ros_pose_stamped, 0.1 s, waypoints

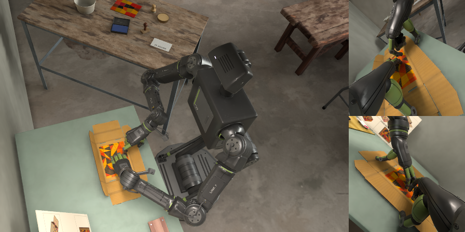R 396 -25 19, 21 7 -98, 94 25 22, 39, tips 15 9 114, 15 82 113, 6 43 74, -10 40 66, -21 39 59. L 456 77 -3, 3 -1 -100, -2 100 -1, 96, tips 15 37 106, 21 -130 107, 1 -131 108, -13 -131 105, -31 -125 84. Base. Camera 601 602 1371, -29 -47 -83, -94 32 15
right_pose: {position: {x: 0.3955, y: -0.0251, z: 0.0186}, orientation: {x: 0.606, y: 0.787, z: 0.091, w: 0.063}}
right_gripper: {position: 0.0391}
right_thumb: {thumb_x: 0.0148, thumb_y: 0.0086, thumb_z: 0.1140}
right_index: {index_x: 0.0154, index_y: 0.0821, index_z: 0.1133}
right_middle: {middle_x: 0.0064, middle_y: 0.0434, middle_z: 0.0740}
right_ring: {ring_x: -0.0100, ring_y: 0.0400, ring_z: 0.0660}
right_little: {little_x: -0.0213, little_y: 0.0389, little_z: 0.0592}
left_pose: {position: {x: 0.4557, y: 0.0766, z: -0.0033}, orientation: {x: -0.008, y: 1.000, z: -0.006, w: 0.013}}
left_gripper: {position: 0.0960}
left_thumb: {thumb_x: 0.0152, thumb_y: 0.0366, thumb_z: 0.1059}
left_index: {index_x: 0.0208, index_y: -0.1299, index_z: 0.1072}
left_middle: {middle_x: 0.0009, middle_y: -0.1310, middle_z: 0.1079}
left_ring: {ring_x: -0.0127, ring_y: -0.1305, ring_z: 0.1047}
left_little: {little_x: -0.0306, little_y: -0.1249, little_z: 0.0835}
base: {forward: 0.0000, left: 0.0000, turn_left: 0.000}

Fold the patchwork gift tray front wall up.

right_pose: {position: {x: 0.4072, y: -0.0249, z: 0.0357}, orientation: {x: 0.606, y: 0.786, z: 0.096, w: 0.067}}
right_gripper: {position: 0.0231}
right_thumb: {thumb_x: 0.0127, thumb_y: 0.0190, thumb_z: 0.1097}
right_middle: {middle_x: 0.0055, middle_y: 0.0428, middle_z: 0.0743}
right_ring: {ring_x: -0.0106, ring_y: 0.0403, ring_z: 0.0674}
right_little: {little_x: -0.0207, little_y: 0.0389, little_z: 0.0599}
left_pose: {position: {x: 0.4508, y: 0.0807, z: -0.0194}, orientation: {x: -0.001, y: 1.000, z: 0.031, w: -0.002}}
left_thumb: {thumb_x: 0.0158, thumb_y: 0.0373, thumb_z: 0.1057}
left_index: {index_x: 0.0210, index_y: -0.1292, index_z: 0.1077}
left_middle: {middle_x: 0.0069, middle_y: -0.1150, middle_z: 0.1169}
left_ring: {ring_x: -0.0126, ring_y: -0.1306, ring_z: 0.1046}
left_little: {little_x: -0.0304, little_y: -0.1251, little_z: 0.0836}
base: {forward: 0.0001, left: -0.0002, turn_left: 0.000}
